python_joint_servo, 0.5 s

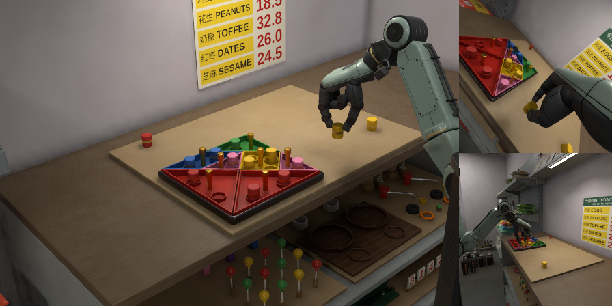R joints -21 -3 139 23 -102 -26, 399 222 118, 3 3 -100, 52 85 4, 10, tips 19 35 149, 21 76 150, 8 53 81, -14 50 72. Torso joints 676. Base. Camera -898 451 726, 89 2 -46, 0 -100 -4
arm.servo_j([-0.359, -0.047, 2.425, 0.403, -1.779, -0.458])
arm.gripper.move(0.010)
arm.move_thumb(0.019, 0.035, 0.149)
arm.move_index(0.021, 0.076, 0.150)
arm.move_middle(0.008, 0.053, 0.081)
arm.move_ring(-0.014, 0.050, 0.072)
torso.move(0.676)
base.move(0.000, 0.000, 0.000)

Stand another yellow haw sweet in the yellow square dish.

arm.servo_j([-0.700, 0.054, 2.298, 0.302, -1.714, -0.344])
arm.gripper.move(0.000)
arm.move_thumb(0.020, 0.040, 0.148)
arm.move_index(0.022, 0.071, 0.149)
